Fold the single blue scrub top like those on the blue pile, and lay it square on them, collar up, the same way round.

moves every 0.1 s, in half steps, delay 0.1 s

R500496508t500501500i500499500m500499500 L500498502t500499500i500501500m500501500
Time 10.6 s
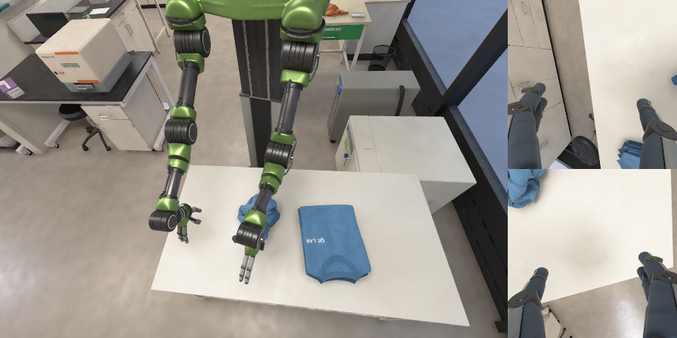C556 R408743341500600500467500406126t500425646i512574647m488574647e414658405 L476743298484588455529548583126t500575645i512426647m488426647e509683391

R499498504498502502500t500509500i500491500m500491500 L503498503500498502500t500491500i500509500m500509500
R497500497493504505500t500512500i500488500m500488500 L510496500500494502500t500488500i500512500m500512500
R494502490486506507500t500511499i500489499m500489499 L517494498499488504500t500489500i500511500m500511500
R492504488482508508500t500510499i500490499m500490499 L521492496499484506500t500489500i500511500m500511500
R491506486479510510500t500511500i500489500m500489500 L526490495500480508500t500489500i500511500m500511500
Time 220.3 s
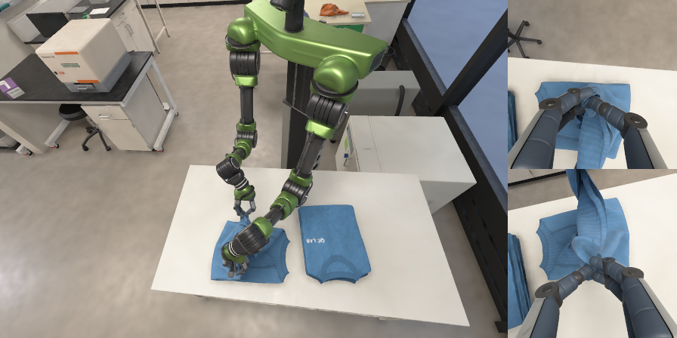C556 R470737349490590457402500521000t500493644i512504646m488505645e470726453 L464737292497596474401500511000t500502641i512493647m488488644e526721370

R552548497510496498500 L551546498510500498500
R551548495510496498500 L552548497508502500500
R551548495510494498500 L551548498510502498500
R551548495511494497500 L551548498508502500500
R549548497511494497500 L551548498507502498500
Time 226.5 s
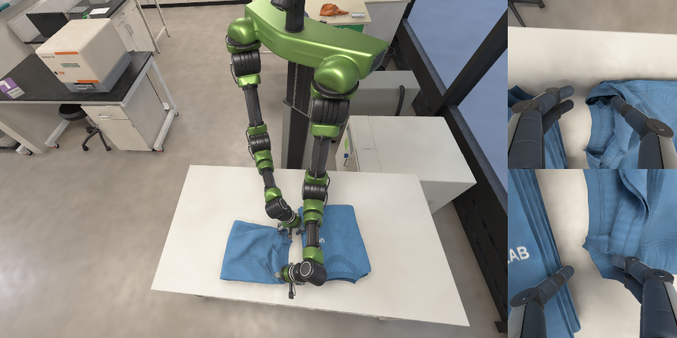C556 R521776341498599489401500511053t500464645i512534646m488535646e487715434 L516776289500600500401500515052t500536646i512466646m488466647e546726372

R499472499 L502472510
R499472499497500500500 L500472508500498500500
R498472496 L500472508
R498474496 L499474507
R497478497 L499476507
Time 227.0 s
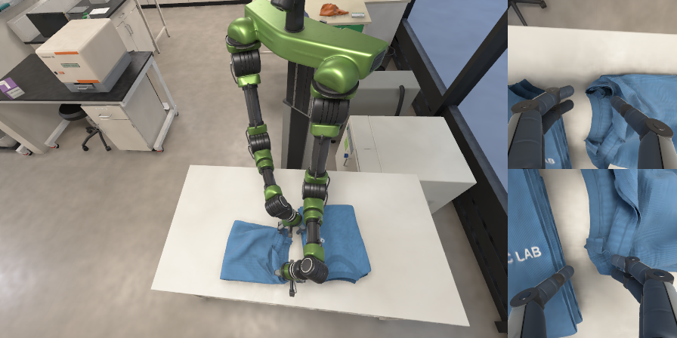C556 R521770340498599487401500511053t500464645i512534646m488534647e487715434 L516770291500600500401500514052t500535646i512466646m488466647e547726373

R497480497499498499500 L500478506
R499482499 L500482506
R499484499 L499484504
hold
hold
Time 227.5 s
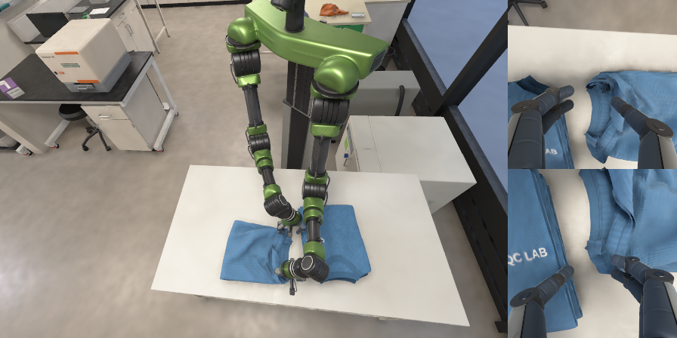C556 R521766339499599487400500510053t500464645i512534646m488534647e487714433 L516766291500600500401500514052t500535646i512466646m488466647e547726373

L500496503
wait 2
R500500503500500503500t500498500i500502500m500502499 L500500503t500507500i500493500m500493500
R497502503502502504500 L499504501500498503500
R497504503503502506500m500502500 L496508502499498504500m500495500
R496508504503502506500 L496510502499498507500i500498500
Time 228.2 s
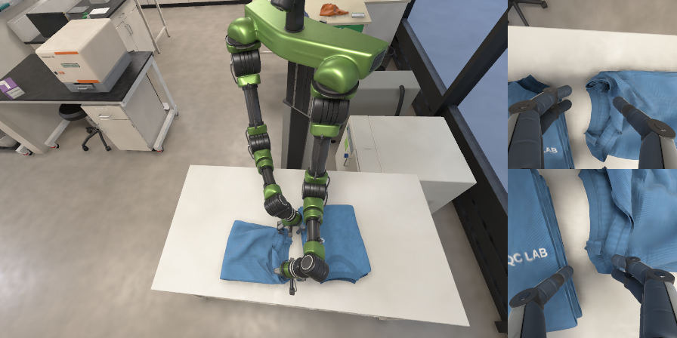C556 R520766339498599487400499510055t500463645i512535646m488535646e487714433 L516766291500600500401500514062t500540646i512461646m488461647e547726373

R496508504503500506500 L496512502499498507500
R494510503502500507500 L496512502500498506500
R494508503502500507500 L496512502500498506500
R496510504504502507500 L496512502502498507500
R496510504504502507500 L497512500500498508500
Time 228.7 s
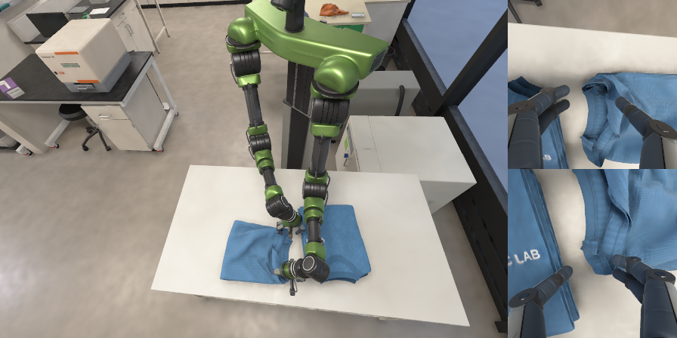C556 R519768339493599489401495511056t500463645i512536646m488537647e488713432 L514769291495600500401495512065t500542646i512459646m488460647e547726374

R497510503504502507500 L497512500
R499512504503500506500 L497512500500498506500
R499512504503500506500 L497512503500498506500
R499512504503500506500 L499512501500498506500
R497512503503500506500 L499512501500498506500
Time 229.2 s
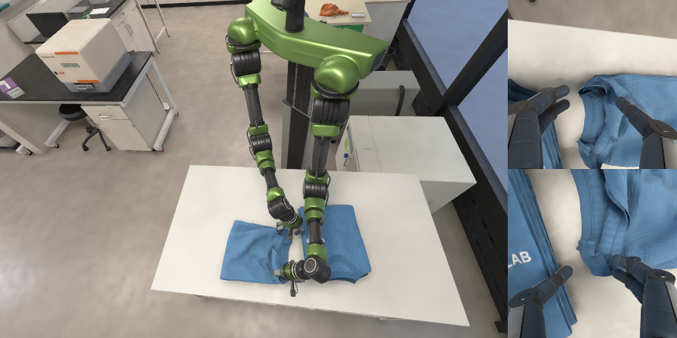C556 R518771340489599492401490511056t500463645i512536646m488537647e489712431 L514772291490600501401490511065t500542646i512459646m488460647e548726374

R497512503503500506500 L499512501500500506500
R497512503 L497512503500500506500
R499514504502502504500 L497512503
R500514503 L497512503500500503500
R500514503 L499512501500500503500
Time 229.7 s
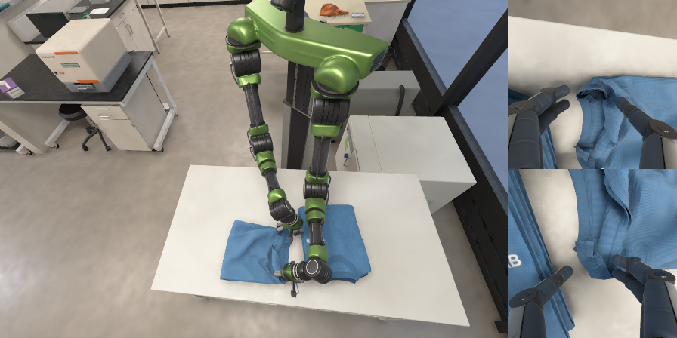C556 R518774340485599495402486511056t500463645i512536646m488537647e490711429 L513775291486599501401486510065t500542646i512459646m488460647e548727374

R499512501500500503500 L499512501
R499512501 L499510501
R499512501 L499510501499500501500
R500512503 L499510504
R499512504501500501500 L499512504500500503500
